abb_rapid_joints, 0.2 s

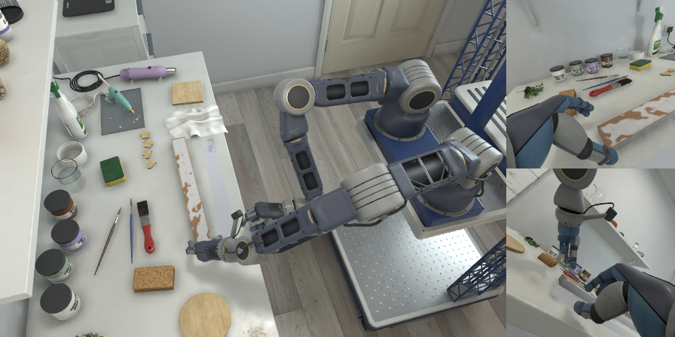R joints 7 81 42 113 10 -101 -27, 747 49 42, 74 4 -67, 66 -24 71, 13, tips 13 22 104, 12 57 105, 5 37 62, -8 34 55. L joints 19 66 21 78 -100 -19 107, 880 80 66, 3 -61 -79, -100 -5 0, 69, tips 13 1 105, 20 -80 106, 6 -80 106, -8 -34 55. Torso joints 525. Camera 852 591 1083, -13 -58 -81, -97 24 -1
T_ROB_R: MoveAbsJ [7.3,81.2,41.9,112.6,9.5,-100.6,-27.0], vmax, fine, tool0;
T_ROB_R: g_MoveTo 12.5;
T_ROB_R: Set_thumb [12.6,21.8,104.0];
T_ROB_R: Set_index [12.4,56.7,105.3];
T_ROB_R: Set_middle [5.2,37.1,62.4];
T_ROB_R: Set_ring [-8.4,34.0,55.2];
T_ROB_L: MoveAbsJ [19.2,65.6,21.5,77.6,-100.3,-19.0,106.7], vmax, fine, tool0;
T_ROB_L: g_MoveTo 68.5;
T_ROB_L: Set_thumb [12.7,1.4,104.7];
T_ROB_L: Set_index [20.4,-79.8,105.5];
T_ROB_L: Set_middle [5.6,-79.6,105.6];
T_ROB_L: Set_ring [-8.4,-33.8,55.1];
Set_torso [525.0];

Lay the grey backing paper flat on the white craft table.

T_ROB_R: MoveAbsJ [13.0,74.0,41.1,122.2,6.9,-96.5,-27.2], vmax, fine, tool0;
T_ROB_R: g_MoveTo 12.8;
T_ROB_R: Set_thumb [12.5,21.6,104.0];
T_ROB_R: Set_index [12.1,56.7,105.3];
T_ROB_R: Set_middle [5.1,37.1,62.4];
T_ROB_R: Set_ring [-8.5,34.0,54.6];
T_ROB_L: MoveAbsJ [20.9,61.2,20.2,81.3,-101.6,-21.2,108.5], vmax, fine, tool0;
T_ROB_L: g_MoveTo 68.7;
T_ROB_L: Set_thumb [12.6,1.4,104.7];
T_ROB_L: Set_index [20.3,-80.7,105.4];
T_ROB_L: Set_middle [5.6,-79.8,105.6];
T_ROB_L: Set_ring [-8.4,-33.8,55.2];
Set_torso [523.3];
